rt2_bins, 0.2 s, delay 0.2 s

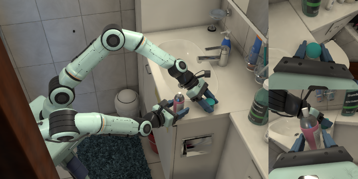R 385 413 948, 23 95 -21, 97 -24 0, 60. L 488 516 920, 77 6 -64, 8 -100 0, 46. Camera 753 -368 1859, -44 58 -69, 82 58 -4

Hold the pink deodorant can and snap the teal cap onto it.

0 128 128 128 128 128 128 163 128 128 137 128 128 128 162
